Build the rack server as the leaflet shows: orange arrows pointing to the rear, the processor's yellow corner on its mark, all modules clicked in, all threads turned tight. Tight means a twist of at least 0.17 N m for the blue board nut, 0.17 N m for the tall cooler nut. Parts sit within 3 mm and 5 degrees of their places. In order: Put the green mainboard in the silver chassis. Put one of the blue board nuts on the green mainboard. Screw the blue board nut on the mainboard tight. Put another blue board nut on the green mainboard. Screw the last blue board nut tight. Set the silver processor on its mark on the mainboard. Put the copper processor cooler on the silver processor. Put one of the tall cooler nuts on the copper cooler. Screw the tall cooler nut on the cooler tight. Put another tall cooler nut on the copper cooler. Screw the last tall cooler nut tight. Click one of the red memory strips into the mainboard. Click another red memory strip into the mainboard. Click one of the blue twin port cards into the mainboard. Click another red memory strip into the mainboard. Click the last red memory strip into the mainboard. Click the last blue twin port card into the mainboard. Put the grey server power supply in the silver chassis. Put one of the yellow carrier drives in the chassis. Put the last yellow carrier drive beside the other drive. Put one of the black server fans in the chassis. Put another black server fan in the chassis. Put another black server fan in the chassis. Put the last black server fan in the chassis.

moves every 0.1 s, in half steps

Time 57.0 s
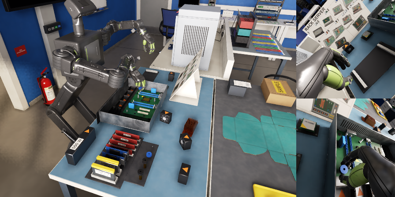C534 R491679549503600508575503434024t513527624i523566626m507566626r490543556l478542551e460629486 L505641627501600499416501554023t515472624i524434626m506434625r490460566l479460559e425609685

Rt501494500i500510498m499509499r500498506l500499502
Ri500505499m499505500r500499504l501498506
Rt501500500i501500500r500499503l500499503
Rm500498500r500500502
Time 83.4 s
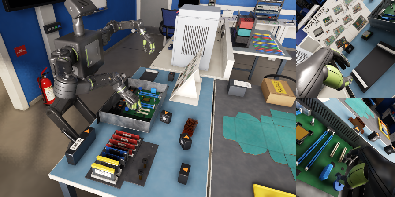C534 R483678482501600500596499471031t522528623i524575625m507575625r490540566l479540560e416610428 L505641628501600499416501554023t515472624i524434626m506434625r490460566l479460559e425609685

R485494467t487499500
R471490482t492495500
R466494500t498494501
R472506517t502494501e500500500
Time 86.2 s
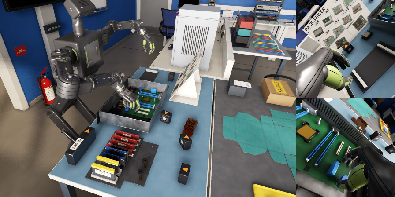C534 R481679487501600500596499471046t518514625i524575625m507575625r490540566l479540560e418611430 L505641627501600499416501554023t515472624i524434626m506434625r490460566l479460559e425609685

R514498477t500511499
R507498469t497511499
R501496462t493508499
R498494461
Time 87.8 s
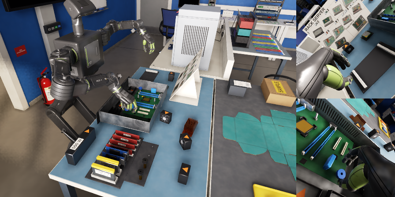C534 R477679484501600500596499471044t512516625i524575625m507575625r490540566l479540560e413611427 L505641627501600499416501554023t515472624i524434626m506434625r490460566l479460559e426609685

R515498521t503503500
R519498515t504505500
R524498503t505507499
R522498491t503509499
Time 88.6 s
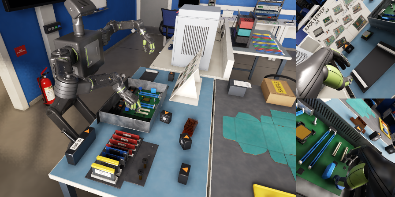C534 R482679484501600501596499471038t528521624i524575625m507575625r490540566l479540560e416610429 L505641628501600499416501554023t515472624i524434626m506434625r490460566l479460559e425609685

R498490461t489506499
R482490468t484500500
R466490485t493496500
R467500508t498494501
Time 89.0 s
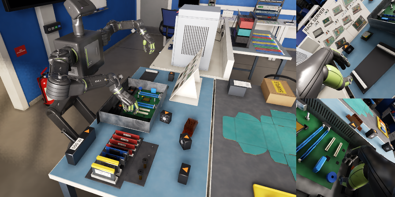C534 R478677479501600500596499471035t513524623i524575625m507575625r490540566l479540560e410609426 L505640627501600499416501554023t515472624i524434626m506434625r490460566l479460559e426609685

R476510524t502494501
R492510530
R506504525
R513500523
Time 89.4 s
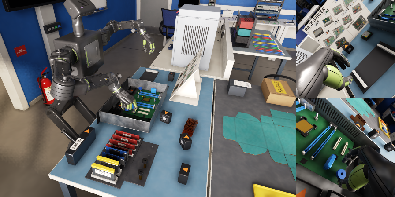C534 R477679485501600500596499471044t512516624i524575625m507575625r490540566l479540560e413611427 L505641627501600499416501554023t515472624i524434626m506434625r490460566l479460559e426609685

R515498521t503503500
R519496513t504505500e526492509
R522496504t505507500
R522496491t503509500
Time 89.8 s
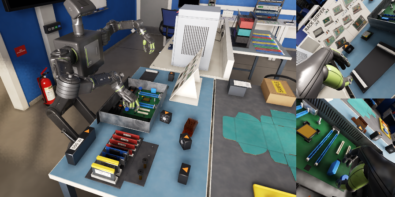C534 R480679487501600500596499471046t517513625i524575625m507575625r490540566l479540560e419610430 L505641627501600499416501554023t515472624i524434626m506434625r490460566l479460559e425609685

R517498482t501510499
R510498472t498511499
R502498466t496509499
R501496462t491508499
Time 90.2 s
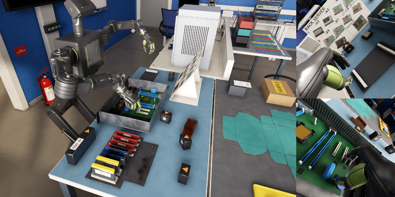C534 R482679484501600501596499471037t528523624i524575625m507575625r490540566l479540560e416610429 L505641628501600499416501554023t515472624i524434626m506434625r490460566l479460559e425609685

R498492461t489506499
R480490469t486499500
R467490487t494495500
R467500508t499494501
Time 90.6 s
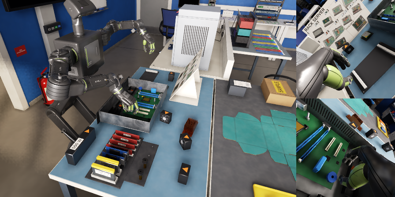C534 R478677479501600500596499471035t513524624i524575625m507575625r490540566l479540560e410609426 L505640627501600499416501554023t515472624i524434626m506434625r490460566l479460559e426609685

R476510524t502494501
R492510528
R506504525e533498511
R513498523
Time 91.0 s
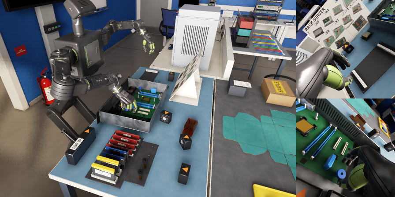C534 R477679484501600500596499471044t512516625i524575625m507575625r490540566l479540560e413611427 L505641627501600499416501554023t515472624i524434626m506434625r490460566l479460559e426609685

R517496520
R519498513t504505499
R522498504t505508499
R521498493t504510499
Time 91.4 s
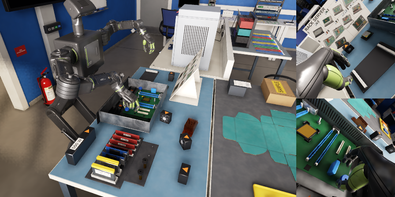C534 R480679487501600500596499471046t517513624i524575625m507575625r490540566l479540560e418611430 L505641627501600499416501554023t515472624i524434626m506434625r490460566l479460559e425609685

R517498482t502511499
R510498472t499511499
R504498465t495509499
R499494463t491507499
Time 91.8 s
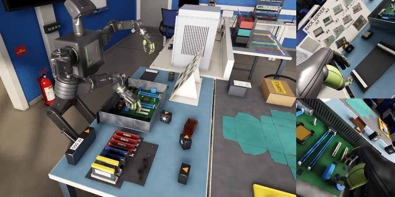C534 R483679484501600500596499471034t526526623i524575625m507575625r490540566l479540560e417610429 L505641628501600499416501554023t515472624i524434626m506434625r490460566l479460559e425609685

R494492462t488502500
R479484473t489497501
R469476487t496495501
R475480495t500494501
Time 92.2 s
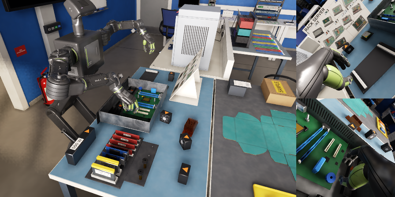C534 R478675478501600500596499471036t512524624i524575625m507575625r490540566l479540560e409609426 L505641627501600499416501554023t515472624i524434626m506434625r490460566l479460559e426609685

hold
Rt502497500
hold
R500500500t501502500i500496500m500497500
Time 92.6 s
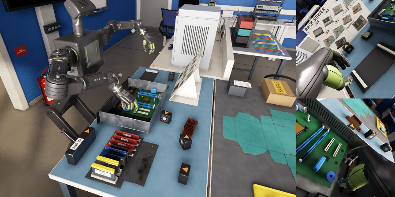C534 R478675479501600500596499471040t514520624i524575625m507575625r490540566l479540560e408609426 L505641627501600499416501554023t515472624i524434626m506434625r490460566l479460559e426609685

R497502503500498500500t501505500i500498500m500498500
R492504507500496500500t500502500i500497500m500497500e503496501
R486510515500494500500t501505500i500498500m500498500r500500499
R484512522500492500500t500499500i500501500m499500500r500499500
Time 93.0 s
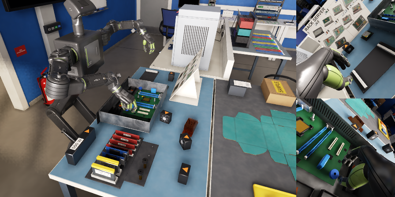C534 R476677481501600500597499474032t515524624i524571625m507571625r490540566l479540560e409609426 L505641627501600499416501554023t515472624i524434626m506434625r490460566l479460559e426609685

R484514522500490500500i500500501m499500500r500499500
R484514522502490499500i500500501r500500501
R487512519502492499500t501499500i500499500
R491508511500496500500m501500500
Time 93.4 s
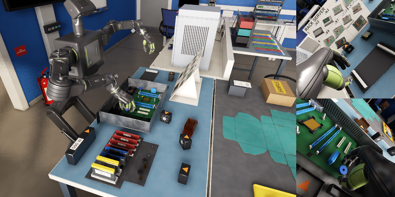C534 R473680485501600500598499481034t515522624i524571626m506572625r490540566l479540560e410611426 L505641627501600499416501554023t515472624i524434626m506434625r490460566l479460559e426609685

R493502504
hold
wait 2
R500498500t500504500i500495500m500495500
hold
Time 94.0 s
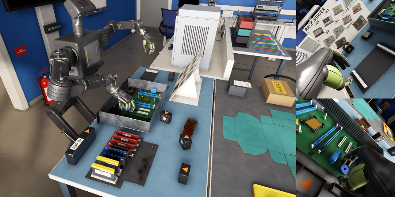C534 R473680486501600500598499481033t515523624i524570625m507571625r490540567l479540560e410611426 L505641627501600499416501554023t515472624i524434626m506434625r490460566l479460559e426609685

Rt500504500i500495500
Rt500504500i500495500m500495500
Rt500504500i500495500m500495500
Rt500504500i500494500
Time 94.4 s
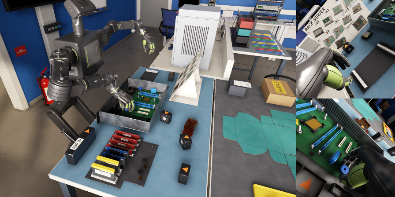C534 R473680486501600500598499481021t515528624i524564626m507564625r490540567l479540560e410611426 L505641627501600499416501554023t515472624i524434626m506434625r490460566l479460559e426609685

Rt500504500i500500499m500495500
Rt500499500i500498499m500499500
Rt501511497i499492498m499495498r500500498l500500499
Rt502520493i498487496m499491495r500500497l500500497
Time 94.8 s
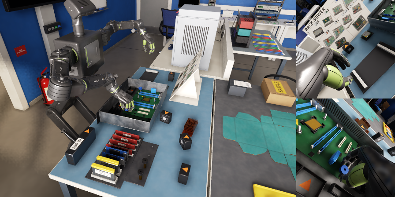C534 R473680486501600500598499481019t515530624i524563625m507563626r490540566l479540559e410611426 L505641627501600499416501554023t515472624i524434626m506434625r490460566l479460559e426609685

Rt502521493m499490495
Rt502520493i497487496m500490496r500500497
R497498499500502500500r500500497l501501498
R497498499500508500500l501501498
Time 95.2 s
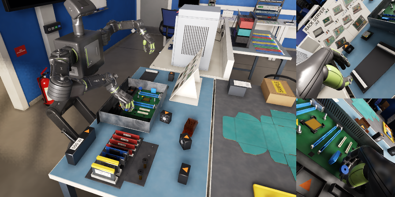C534 R473680486501600500598499479016t515531624i524562626m506562625r490540562l479540556e411611426 L505641627501600499416501554023t515472624i524434626m506434625r490460566l479460559e426609685

R497498499500522500500i498487496r500500497l501501498
R497500499500540500500r500500497l500500498
R497500499500554500500e559508528
R496498499500564500500t505520493r500501497l500500498
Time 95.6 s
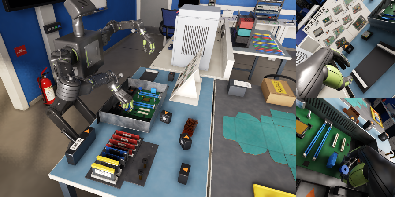C534 R473680486501600500586499449015t512531624i524562626m507562625r490540559l479540554e418613430 L505641627501600499416501554023t515472624i524434626m506434625r490460566l479460559e426609685

R496498499498566501500t507523492i497486495m499488495l500501498
R496500499499566503500t508526490i497485494m499486494
R496498499501566502500t508528489i497484494m498485493r499501499l500501499e557512541
R496498499500566500500t509528488l500501499e554492540
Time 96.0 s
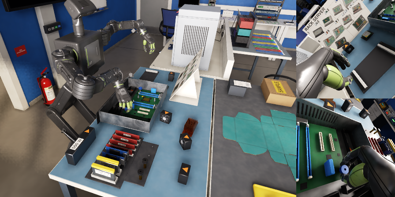C534 R473680486500600500552500414014t511532623i525561625m506562625r490541557l478542552e431616437 L505641627501600499416501554023t515472624i524434626m506434625r490460566l479460559e426609685

R496498499500558500500i496484494r500501499e547476536
R496498499500542500500t511528489r500501499e534474527
R498498501500526500500t512527489i495482493m501489494r500502499e522476518
hold
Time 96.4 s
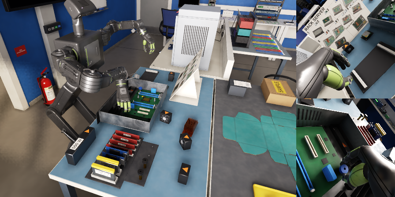C534 R473680486500600499527499404012t510534623i525562626m505560624r490543556l478542551e439611443 L505641627501600499416501554023t515472624i524434626m506434625r490460566l479460559e425609685

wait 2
Rt514527489
Rt507514496i497490497m500494498
Rt499500500i500499500m500499500
Rt500498500i500502500m500502500
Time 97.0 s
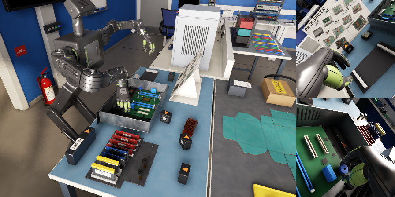C534 R473680486500600499527499404013t510533623i526562626m506560625r490543556l478542551e439611444 L505641627501600499416501554023t515472624i524434626m506434625r490460566l479460559e425609685

Rt500496500i500504500m500504500
Rt502490500i500510499m500510500r500499502l500499501
R499498498t504490501i499509499m500512500r500496504l501498505
Rt504493501i498506499m500510500r500499505l500498503
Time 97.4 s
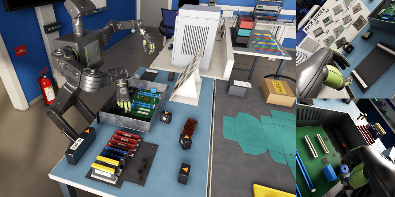C534 R473680486500600499526500404031t511525623i526571625m506569625r490542558l478541552e439611444 L505641627501600499416501554023t515472624i524434626m506434625r490460566l479460559e425609685

Rt503498501i498501500m500502501r500499503l501498505
R497498499500498500500t502500500i499499500r500501504l500499504
R497498499500494500500i500498500l501499504
R497498499500476500500t501500500i500499500r500501503l500500502
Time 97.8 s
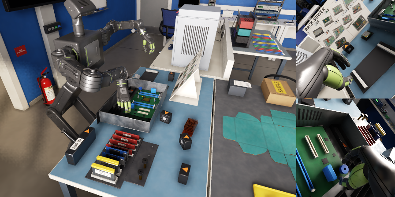C534 R473680486500600499528500404034t514522624i524572625m506572626r490541563l478539558e439611444 L505641627501600499416501554023t515472624i524434626m506434625r490460566l479460559e426609685

R497498499500452500500r500500502l500500502
R497498497499432498500l500500501
R497498497499418498500r500499501e442474455
R497498497500412500500r500499501
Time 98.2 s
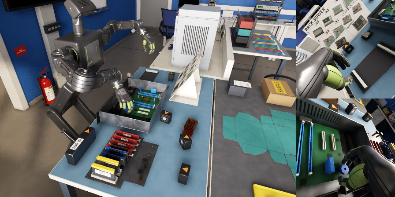C534 R473680486501600499569499428034t515522624i524571625m506572626r490541565l478539560e430607437 L505641627501600499416501554023t515472624i524434626m506434625r490460566l479460559e426609685

R497498499502412499500
R497500499502424499500
R499498498500444500500r500500501e444488474
R499498498500466500500
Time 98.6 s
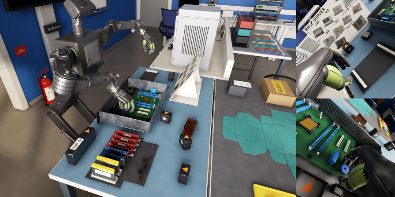C534 R473680486501600500597499476034t515522624i524571625m506572626r490540566l478539560e415604428 L505641627501600499416501554023t515472624i524434626m506434625r490460566l479460559e425609685

hold
hold
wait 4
R497500499
hold
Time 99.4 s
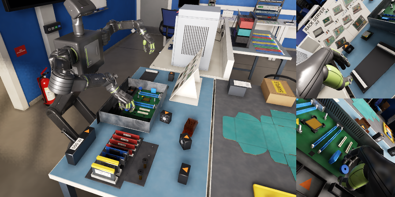C534 R473680486501600500598499481034t515522624i524571625m506572626r490540566l478539560e413604428 L505641627501600499416501554023t515472624i524434626m506434625r490460566l479460559e425609685

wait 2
Rt500505500i500495500m500494500
hold
Ri500495500m500494499
Rt500504500i500495500m500494499
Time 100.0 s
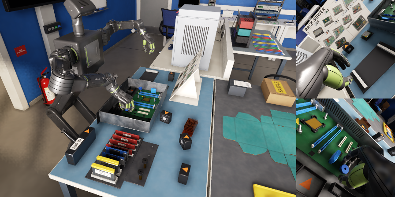C534 R473680486501600500598499481025t515527624i524567625m506566626r490540566l478539560e413604428 L505641627501600499416501554023t515472624i524434626m506434625r490460566l479460559e425609685

Rt500504500i500495500m500495500
Rt500504500i500495500m500495500
Rt500504500i499500500m500501500
Rt501506498i499497499m500497498r500500499
Rt502517494i498491497m500491496r500500497l501500498
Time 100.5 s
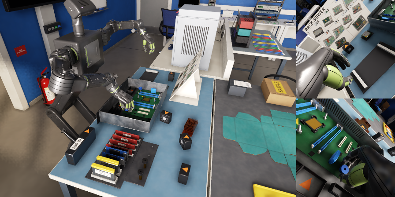C534 R473680486501600500598499481019t515530625i524564626m506564625r490540566l478539560e413604428 L505641627501600499416501554023t515472624i524434626m506434625r490460566l479460559e425609685

Rt503527489i498485494m500485493
Rt503528488i498484494m499484493r500500497l501500497
Ri498484494r500500497
R498498501500502500500t504527489r500500497l501500497
